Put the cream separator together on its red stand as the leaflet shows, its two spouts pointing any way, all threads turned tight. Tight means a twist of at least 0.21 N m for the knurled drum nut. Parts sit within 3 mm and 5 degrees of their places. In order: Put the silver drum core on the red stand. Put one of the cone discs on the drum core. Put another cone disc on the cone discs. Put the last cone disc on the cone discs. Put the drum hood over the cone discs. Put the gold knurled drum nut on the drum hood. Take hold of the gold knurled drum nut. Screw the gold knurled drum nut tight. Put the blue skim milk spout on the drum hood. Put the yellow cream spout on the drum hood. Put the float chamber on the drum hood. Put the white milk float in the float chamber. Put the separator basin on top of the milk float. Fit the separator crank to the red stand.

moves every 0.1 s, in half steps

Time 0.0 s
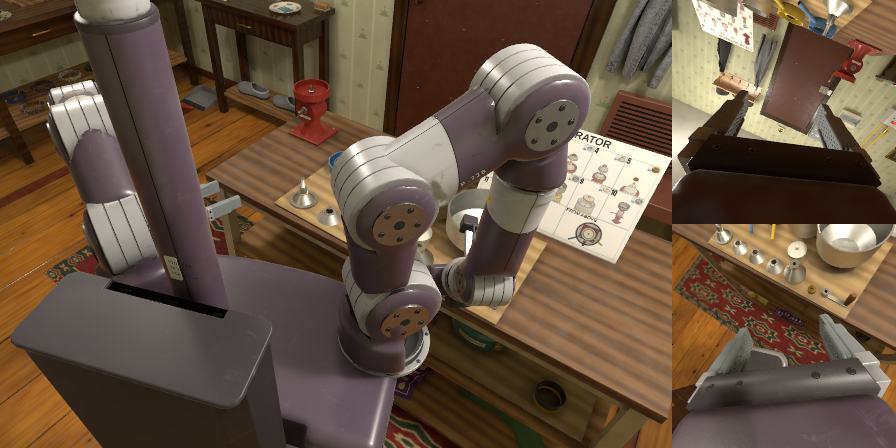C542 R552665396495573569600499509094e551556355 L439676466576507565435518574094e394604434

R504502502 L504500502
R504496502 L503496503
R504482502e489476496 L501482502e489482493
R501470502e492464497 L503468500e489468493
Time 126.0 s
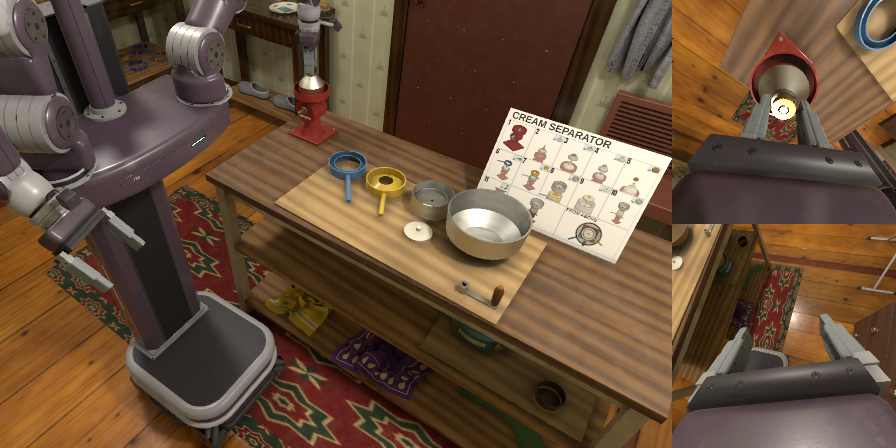C542 R410658391567572484478499402094e372547408 L478672627500600500497500400038e456578577

L504504505500386500500
L504504505500386500500
L504502502499394498500
L503502503500432500500
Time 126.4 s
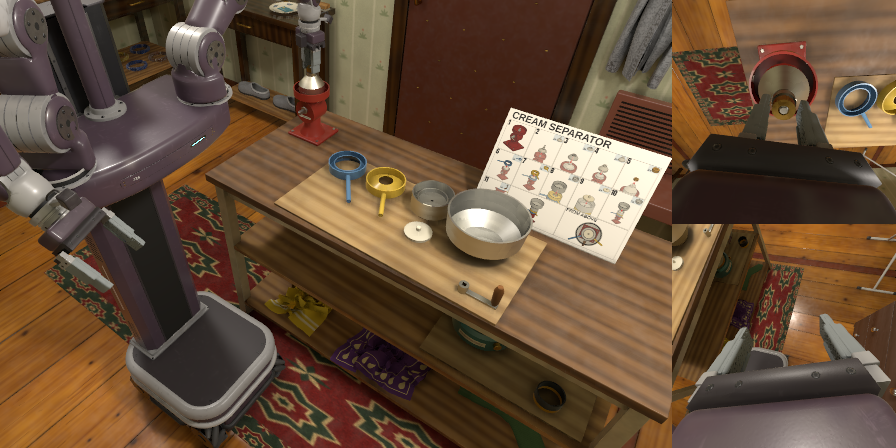C542 R410658391567572484478499402094e372547408 L478673627500600500570499429038e456579577

hold
L503504503500496500500
L505504503500500500462
hold
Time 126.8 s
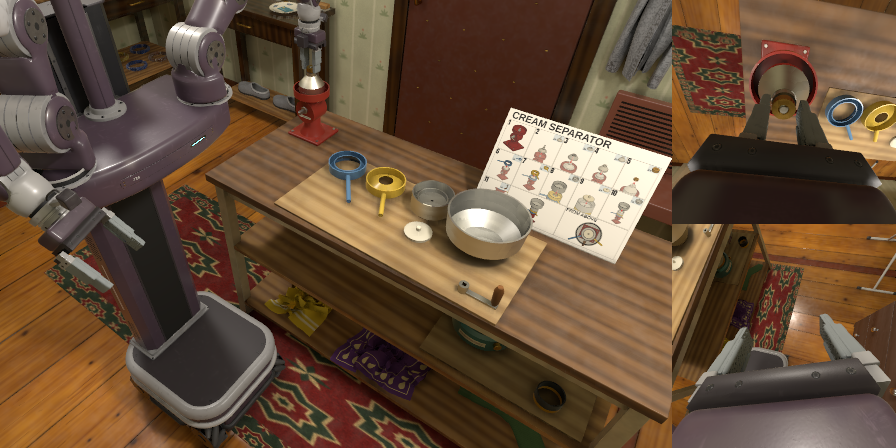C542 R410658391567572484478499402094e372547408 L478673627500600500578500438030e456578577

hold
hold
L503504503500508500500
L503504503500546500500
L503504503500588500500
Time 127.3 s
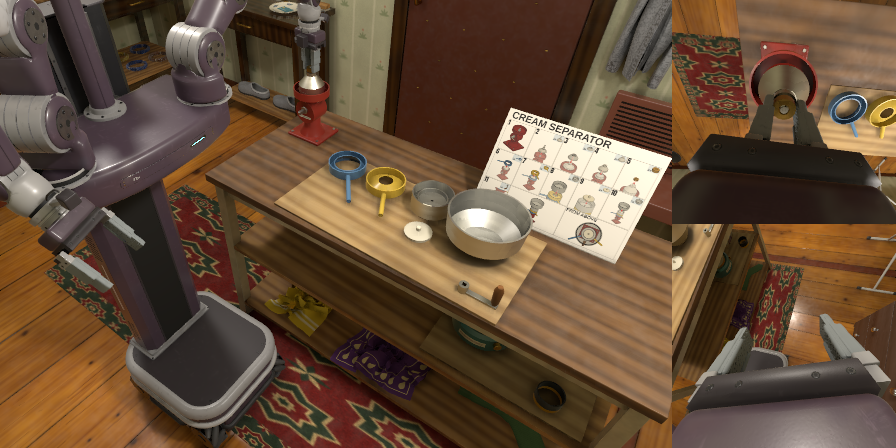C542 R410658391567572484478499402094e372547408 L478673627500600500569500428029e456578577

L504504505501610502500
L504504505501616502500
L504504505501614502500
L504504505503614500500
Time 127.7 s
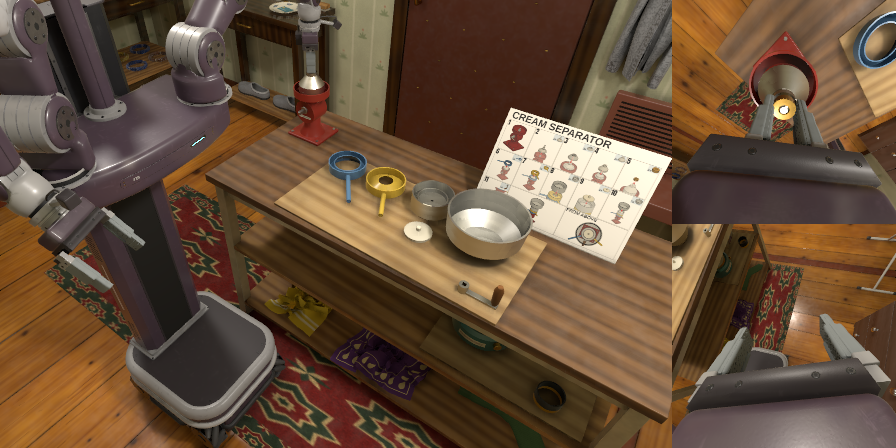C542 R410658391567572484478499402094e372547408 L478673627500600499495499400029e456579577

L504504505503614500500
L504504505503616500500
L504504505503616500500
L504504505503612500500
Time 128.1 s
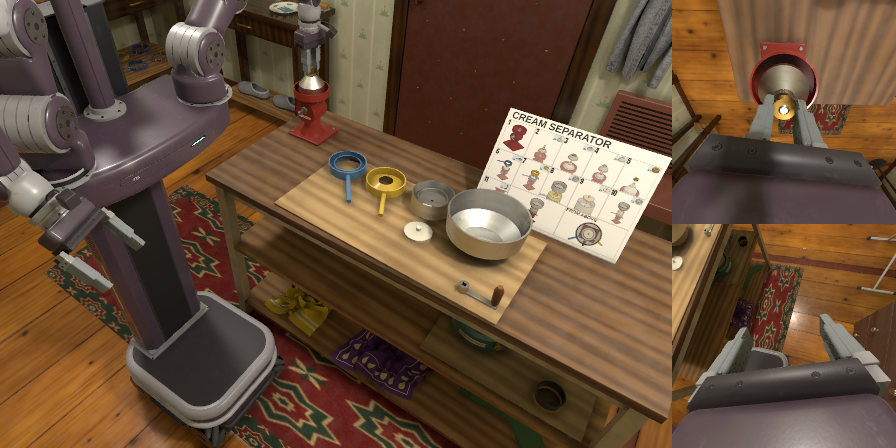C542 R410658391567572484478499402094e372547408 L478673627500600499422500437029e456579577

L504504505503614500500
Re494504487 L504504505503614500500e496474495
L504504505501614502500
L504504505501614502500
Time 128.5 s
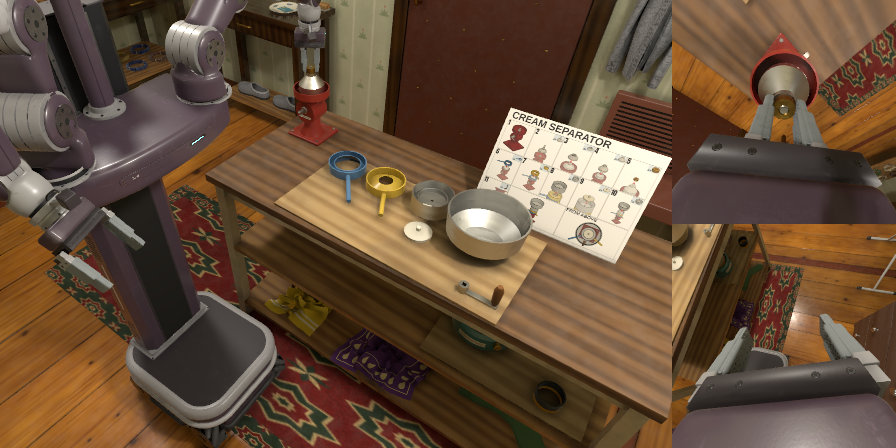C542 R410658391567572484478499402094e372547409 L478673627500600500401500515029e456578578

L504504505503614500500
L504504505502614499500
L504504505501614502500
L504504505501614502500
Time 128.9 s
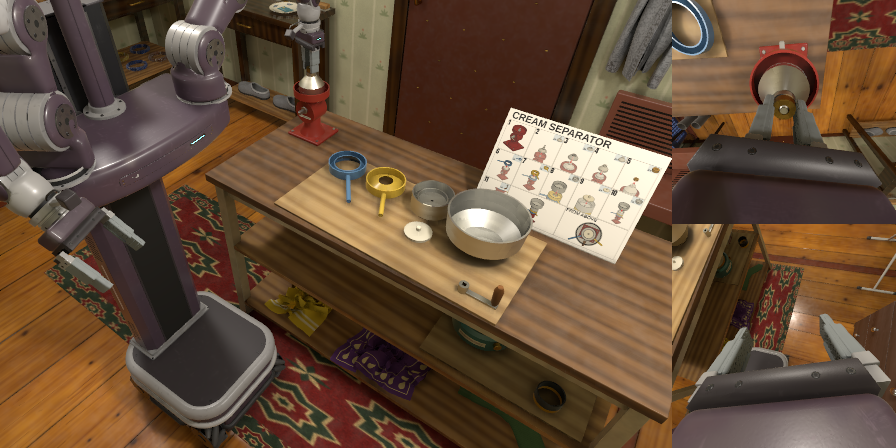C542 R410658391567572484478499402094e372547409 L478673627500600500445500583029e456578578

L504504505503614500500
L504504505503614500500
L504504505504614502500
L504504505504616502500
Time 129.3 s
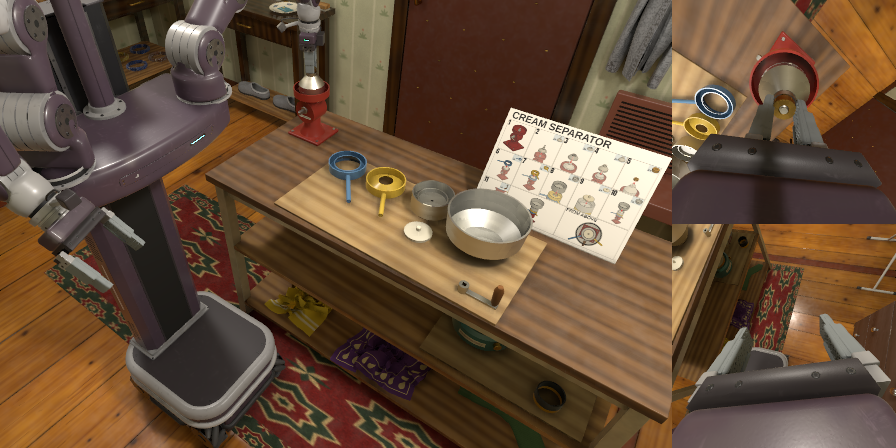C542 R410658391567572484478499402094e372547409 L478673627500600499524500597029e456578578

L504504505503614500500
L504504505503614500500
L504504505503614500500
L505504503503614500500
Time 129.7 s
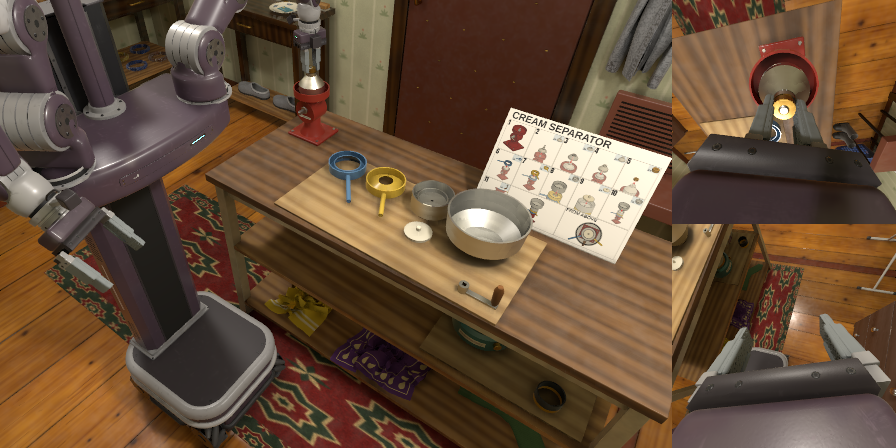C542 R410658391567572484478499402094e372547409 L478673627500600499588500547029e456578578

L505504503503614500500
L504504505503606500500
L504504505502568499500
hold
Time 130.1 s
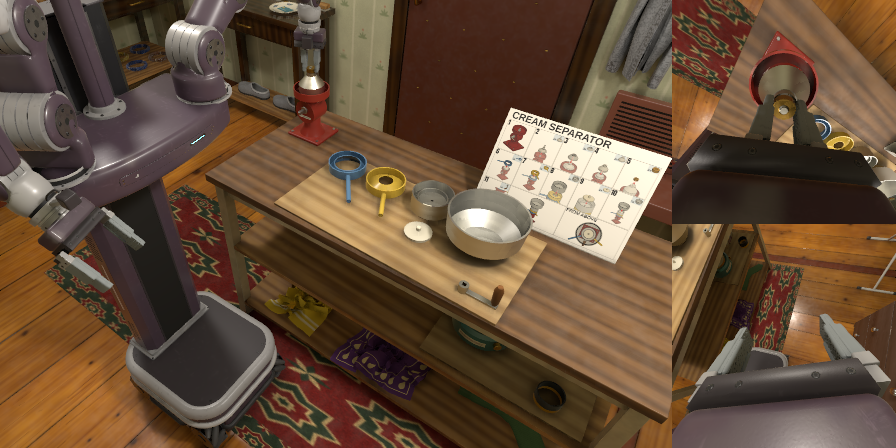C542 R410658391567572484478499402094e372547409 L478673627500600500598500479029e456578578

hold
hold
L505504503500500500510
L505504503500500500509
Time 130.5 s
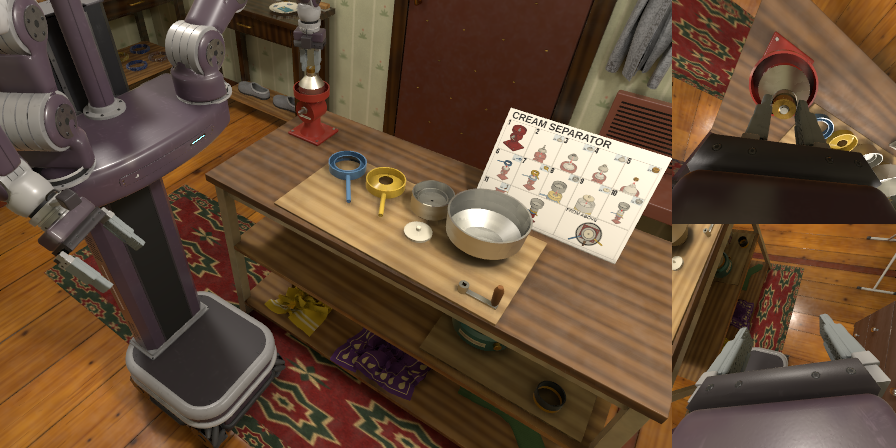C542 R410658391567572484478499402094e372547409 L478673627500600500597500477040e456578578

hold
hold
L501502504500474500500
L503502503499430498500
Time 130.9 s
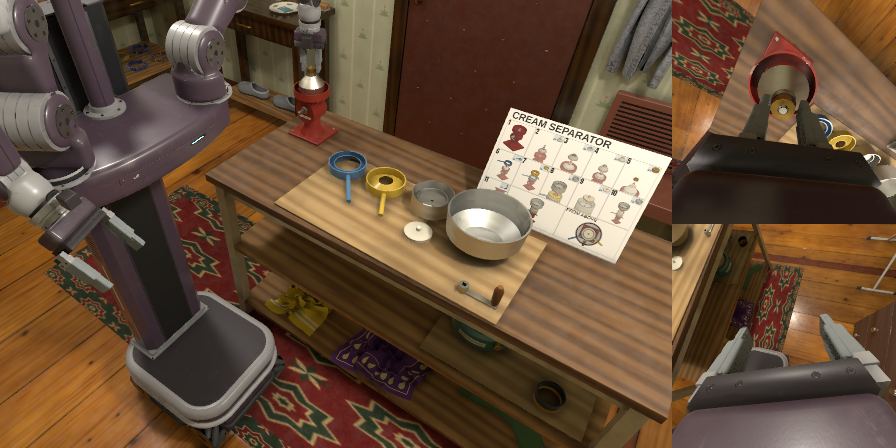C542 R410658391567572484478499402094e372547409 L478673627500600500599500484038e456578578

L503504503499398498500
L503504503500388500500
L503504503500386500500
L504504505499388498500
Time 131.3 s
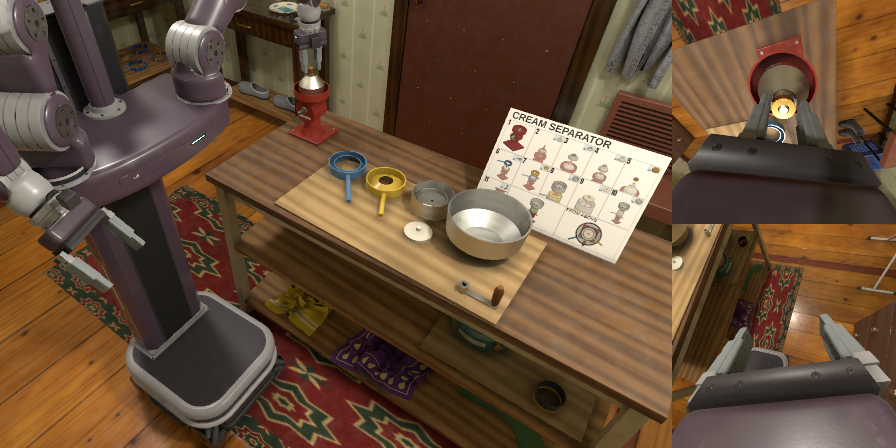C542 R410658391567572484478499402094e372547409 L478673627500600501582499558038e456578577

L503504503497386500500
L503504503497386500500
L503504503500386500500
L504504505500386500500
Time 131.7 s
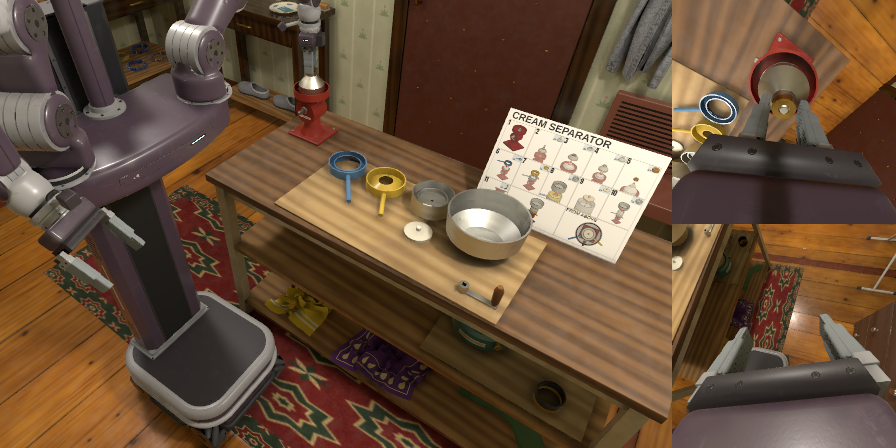C542 R410658391567572484478499402094e372547409 L478673627500600501513499599038e456578577

L503504503499386498500
L503504503499388498500
L503504503497386500500
L504502505497386500500
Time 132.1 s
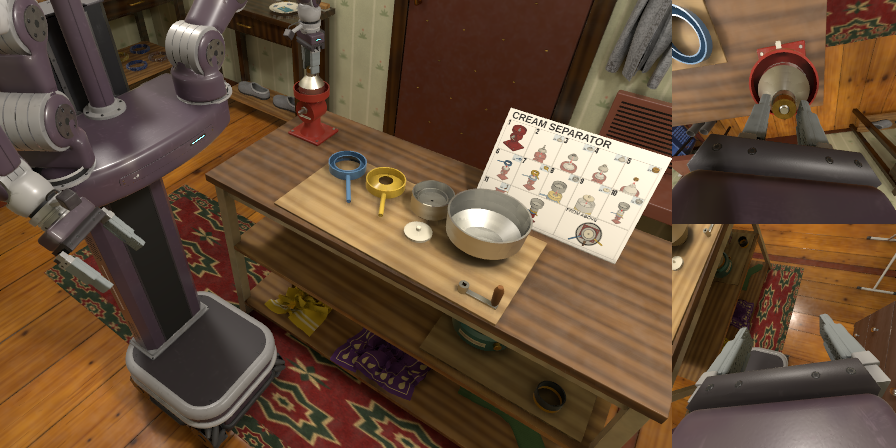C542 R410658391567572484478499402094e372547409 L478673627499600500435499576038e456578577

L504504505499386498500
L503504503499386498500
L503504503499386498500
L503502503499386498500
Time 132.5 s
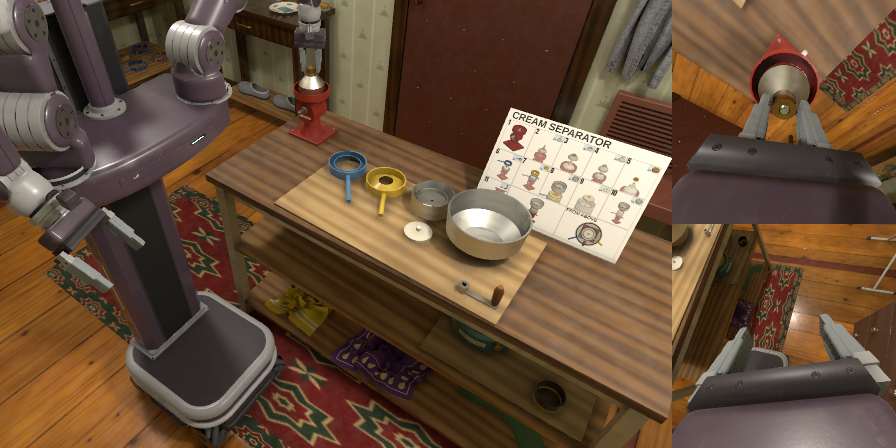C542 R410658391567572484478499402094e372547409 L478673627500600500400500503038e456579578

L503502503499386498500
L504504505499386498500
L504504505498386501500
L504504502497386500500
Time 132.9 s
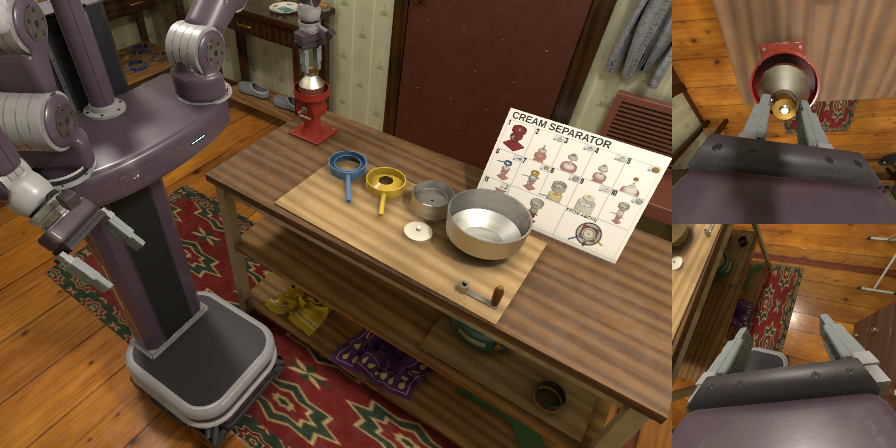C542 R410658391567572484478499402094e372547409 L478673627500600500424500436038e456579578

L504504502499386498500
L503504503500386500500
L504502505500386500500
L504502505499386498500
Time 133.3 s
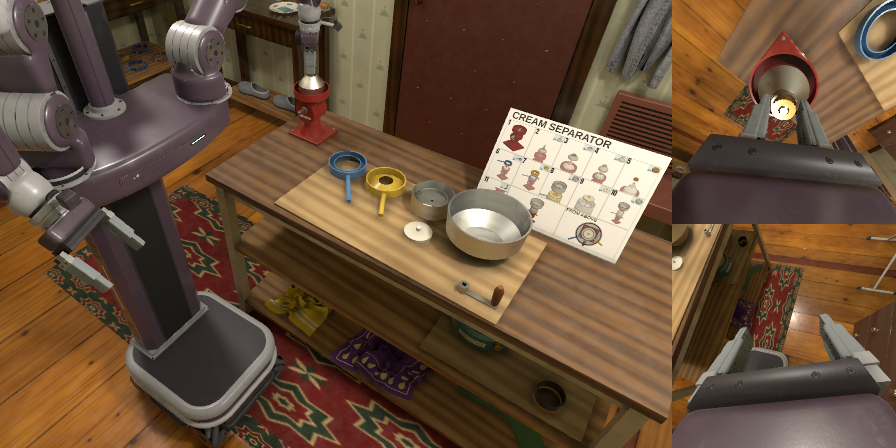C542 R410658391567572484478499402094e372547409 L479673627500600500507500400038e456579578

L503504503499386498500
L503504503499388498500
L504504505500412500500
L504502505500454500500
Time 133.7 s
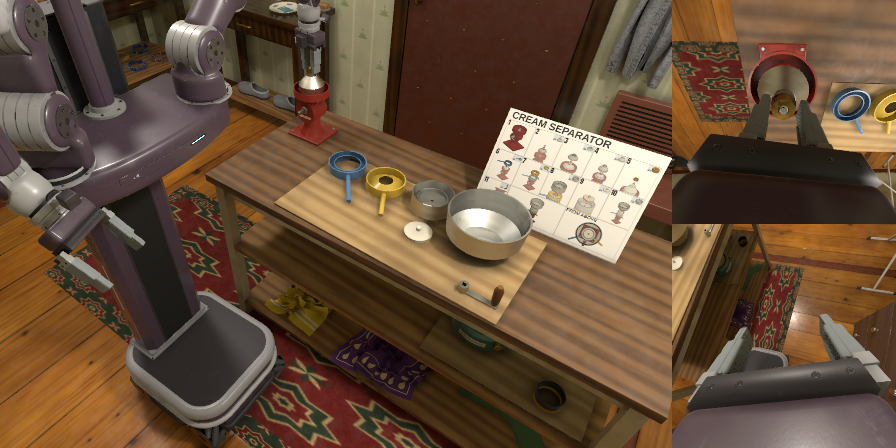C542 R410658391567572484478499402094e372547409 L479673627501600500574499433038e456578578

hold
L503504503
L503504503498502501462
hold
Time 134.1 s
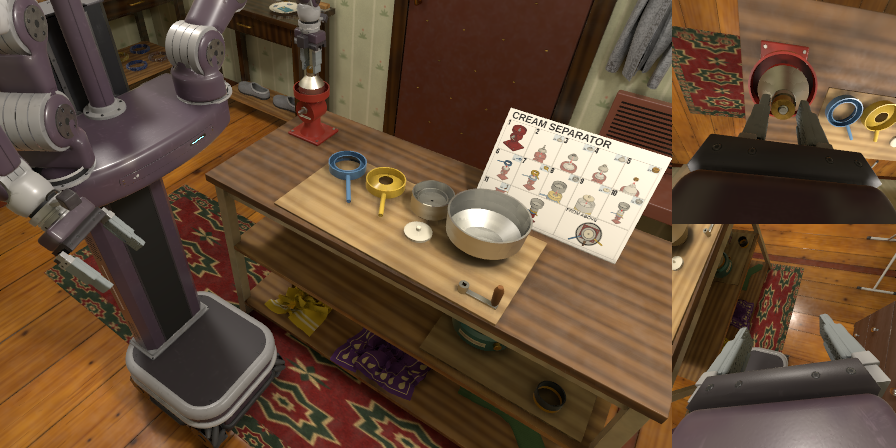C542 R410658391567572484478499402094e372547409 L479673627501600500578499437034e456578578

L504504505500500500500
hold
L503504503500518500500
L503504503501552502500
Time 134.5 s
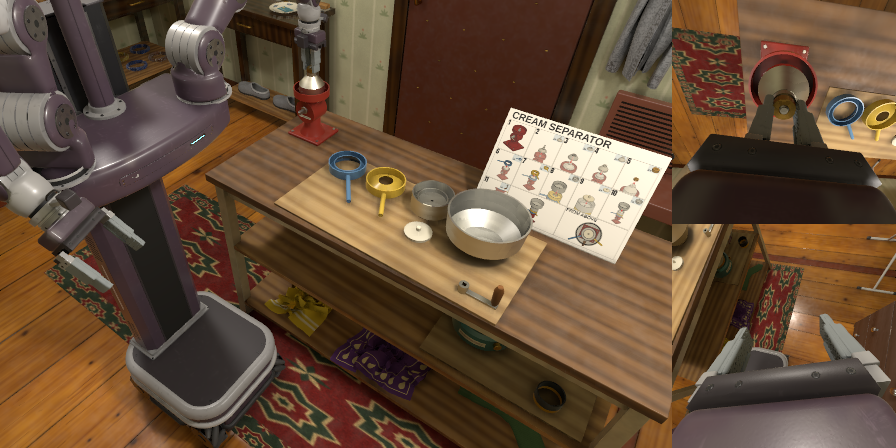C542 R410658391567572484478499402094e372547409 L478673627501600500575499434030e456578578

L503504503501578502500
L503504503501586502500
L504504505500586500500
L504504505500586500500
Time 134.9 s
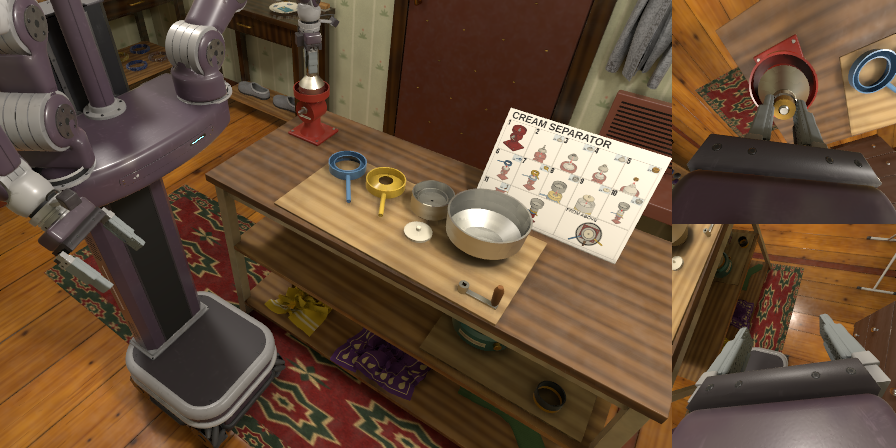C542 R410658391567572484478499402094e372547409 L478673627500600500525499403029e456579578

L504504505501586502500
L504504505501586502500
L504504505501574502500
L504504505503554500500
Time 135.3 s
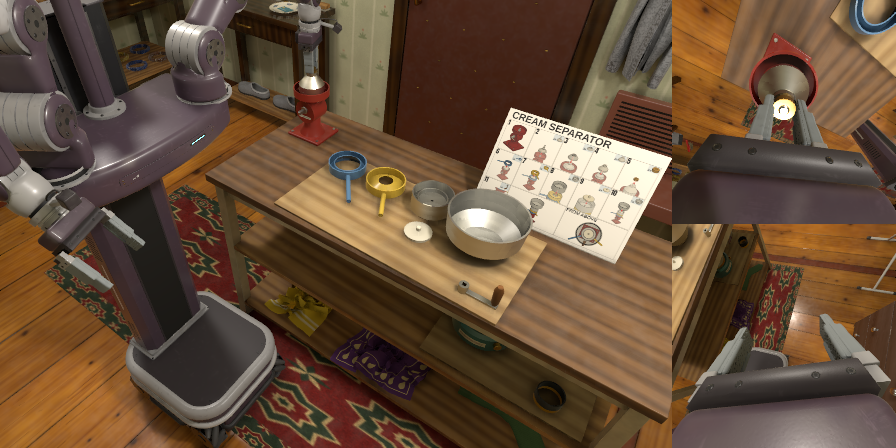C542 R410658391567572484478499402094e372547409 L479673627500600499466499406029e456579578

L504504505503540500500
L504504505502534499500
L504504505500532500500
L504504505500532500500
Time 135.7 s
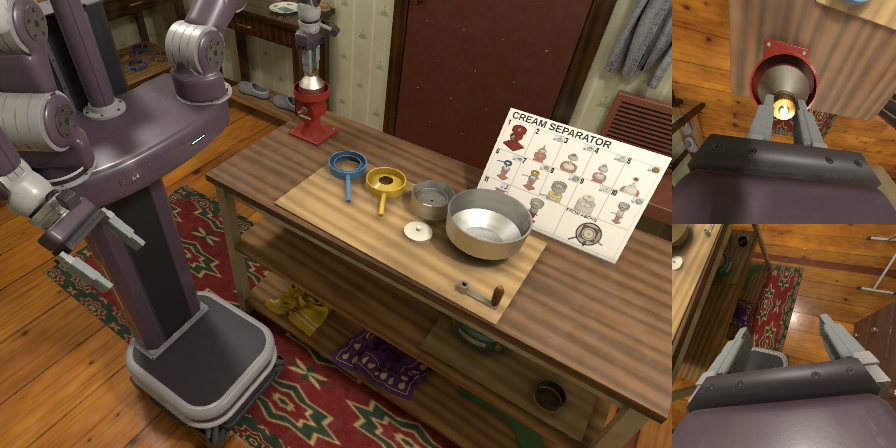C542 R410658391567572484478499402094e372547409 L478673627500600499442499418029e456579578

L504504505503534500500
L504504505503534500500
L504504505500534500500
L504504505500532500500
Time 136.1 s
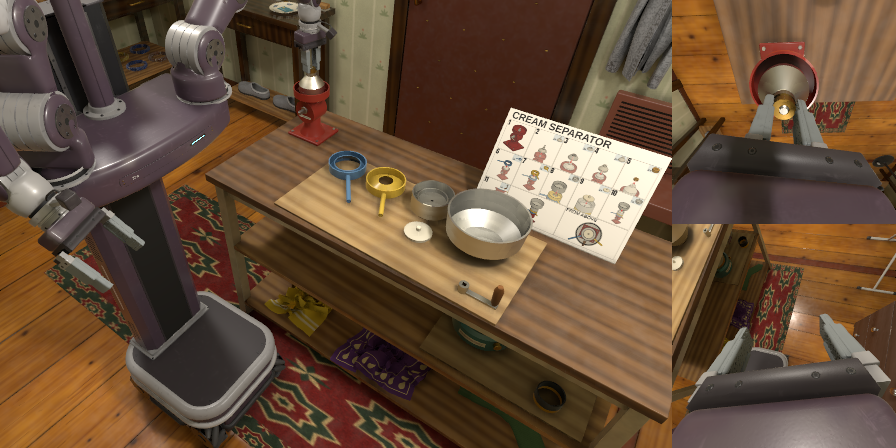C542 R410658391567572484478499402094e372547409 L478673627500600499424499435029e456579578

L504504505502532499500
L504504505502532499500
L504504505500532500500
L505504506501534502500
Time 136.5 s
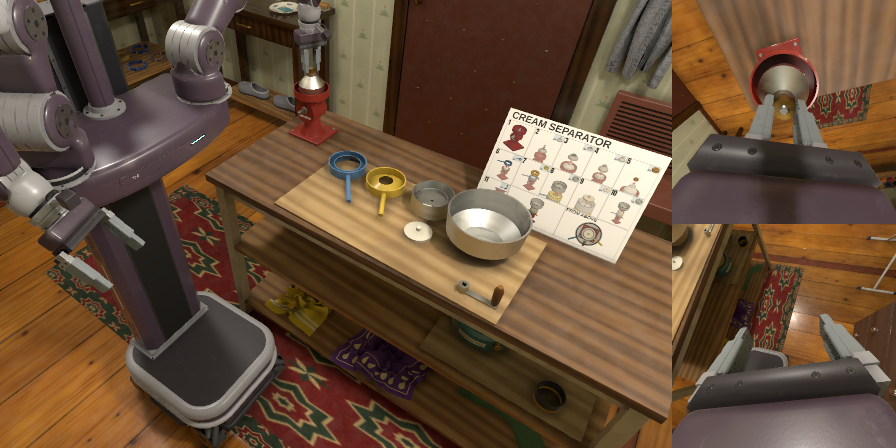C542 R410658391567572484478499402094e372547409 L478673627500600499411499454029e456579578

L504504505503534500500
L504504505502534499500
L504504505500530500500
L503504503500496500500
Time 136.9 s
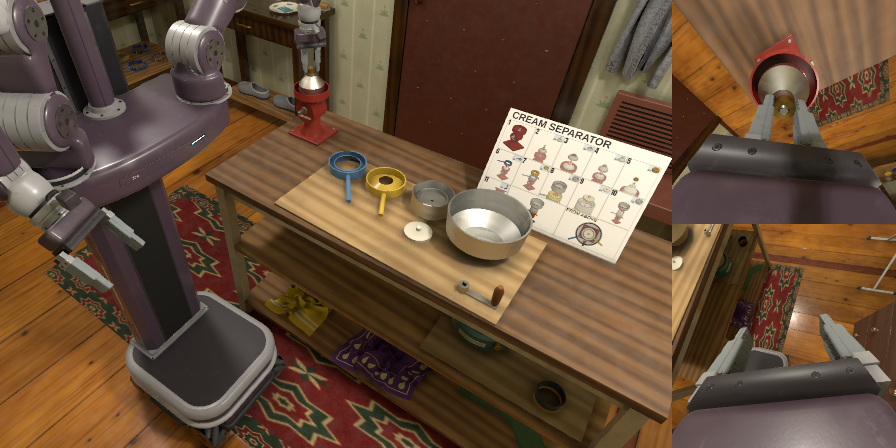C542 R410658391567572484478499402094e372547409 L478673627500600500403500476030e456579578

hold
hold
hold
hold
L503504503500494500500
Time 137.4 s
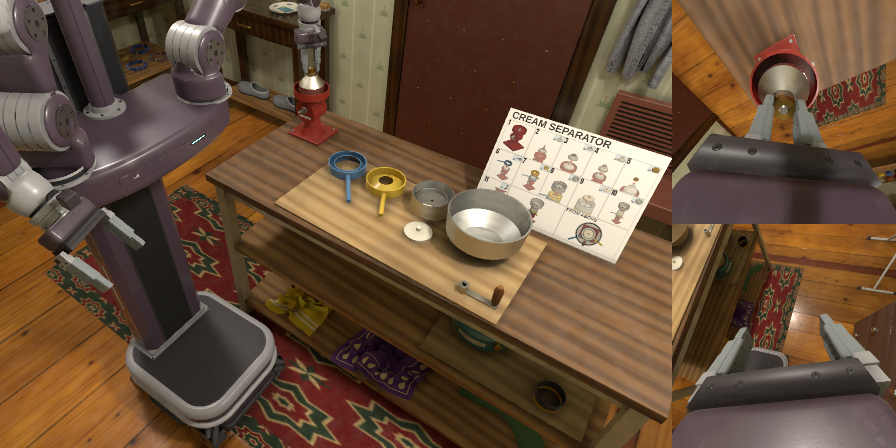C542 R410658391567572484478499402094e372547409 L478673627500600500405500470029e456578577

L503504503500490500511
hold
hold
hold
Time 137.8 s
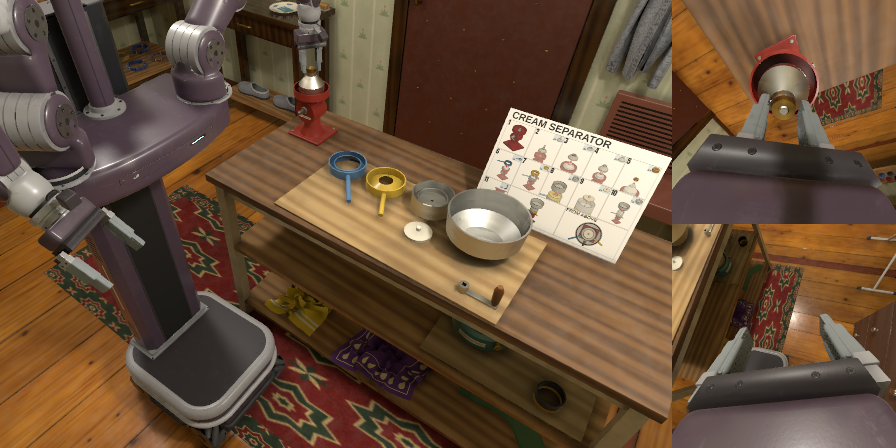C542 R410658391567572484478499402094e372547409 L478673627500600500406500466040e456578577

L504504505500492500500
L504504505500460500500
L503504503498424501500
L504504502497408500500
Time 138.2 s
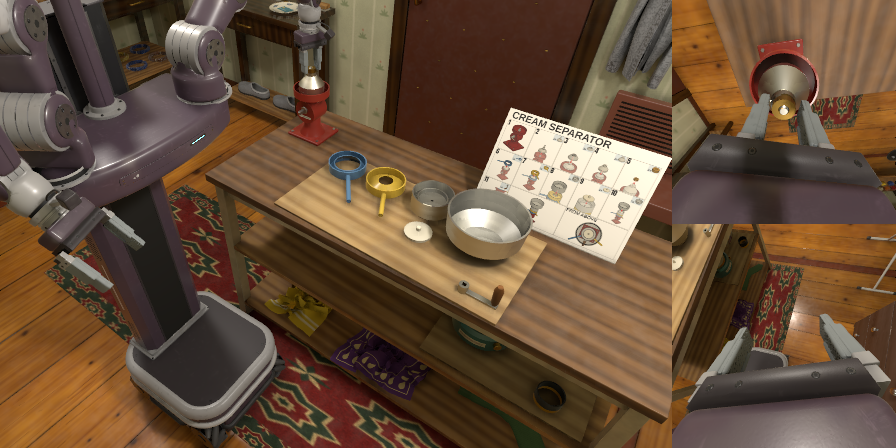C542 R410658391567572484478499402094e372547409 L478673627499600500425499434040e456579577

L504504502499404498500
L503502503500402500500
L503502503500402500500
L504504505500404500500
